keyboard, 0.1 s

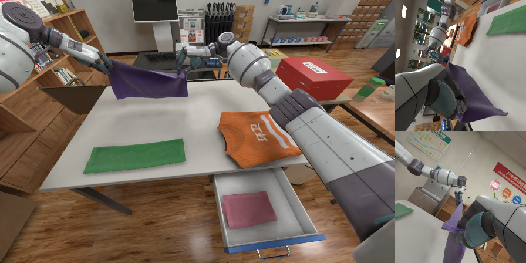R -82 310 681, -60 80 -6, -80 -60 -8, 0, tips 22 50 153, 29 69 155, 6 64 154. L -448 288 652, 6 82 57, -100 0 10, 0, tips 22 -47 154, 30 -62 155, 5 -61 154. Base. Head -6 49. Camera 1349, 0 75 66, 100 0 0

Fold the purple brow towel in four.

R> a2 f10 l1 L> a1 f10
